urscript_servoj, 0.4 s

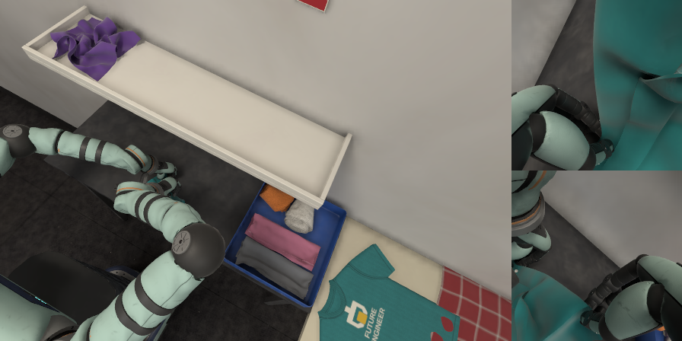R joints 122 52 -115 123 83 -77 139, 484 -111 944, 0 0 -100, 98 -20 0, 0, tips 12 36 103, 17 47 105, 4 46 104. L joints 86 29 -86 78 79 -59 61, 561 -21 814, -12 7 -99, -83 53 14, 0, tips 14 -36 101, 17 -48 103, 3 -49 103. Torso joints 216. Base. Camera 272 -413 1776, 45 11 -89, 45 -89 12
servoj([2.1362, 0.9025, -2.0038, 2.1467, 1.4453, -1.3367, 2.4270]) # right
rq_move(255) # right
set_thumb([0.012, 0.036, 0.103]) # right
set_index([0.017, 0.047, 0.105]) # right
set_middle([0.004, 0.046, 0.104]) # right
servoj([1.5046, 0.5046, -1.4938, 1.3658, 1.3754, -1.0376, 1.0705]) # left
rq_move(254) # left
set_thumb([0.014, -0.036, 0.101]) # left
set_index([0.017, -0.048, 0.103]) # left
set_middle([0.003, -0.049, 0.103]) # left
set_torso([0.216])
set_base([0.000, 0.000, 0.0000])

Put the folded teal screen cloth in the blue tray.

set_thumb([0.014, 0.050, 0.097]) # right
set_index([0.017, 0.035, 0.100]) # right
set_middle([0.003, 0.042, 0.103]) # right
servoj([1.5002, 0.5166, -1.4962, 1.3931, 1.3430, -1.0339, 1.0971]) # left
rq_move(255) # left
set_thumb([0.014, -0.046, 0.098]) # left
set_index([0.017, -0.040, 0.101]) # left
set_middle([0.003, -0.045, 0.103]) # left
